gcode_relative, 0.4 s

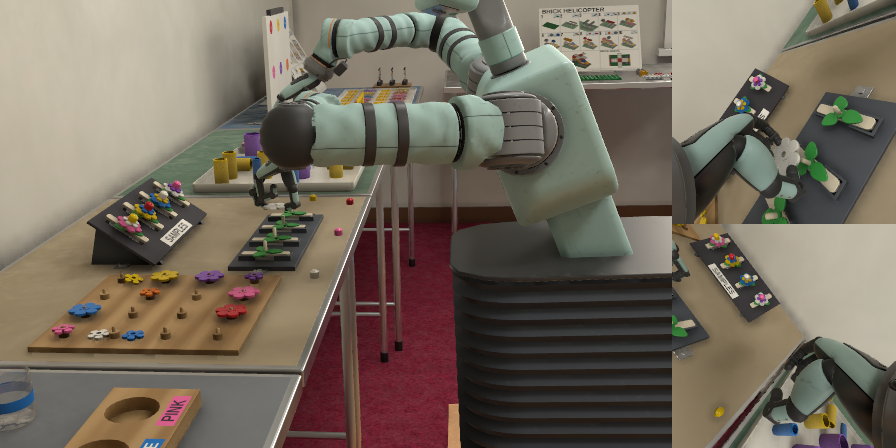R 548 -266 152, 0 0 -100, 98 17 0, 17, tips 14 18 90, 14 60 91, 6 36 62. L 541 -2 49, 0 1 -100, -97 25 0, 19, tips 14 -17 91, 14 -60 92, 5 -37 54. Base. Camera 205 1478 453, 15 -95 -28, -99 -14 -4

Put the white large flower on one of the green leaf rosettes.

T1 G91 G1 X0.0 Y-0.4 Z-0.1 A0.0 B0.0 C0.0 S17.2
T2 G91 G1 X-8.2 Y-71.6 Z-0.1 A-0.3 B0.1 C-12.1 S4.3
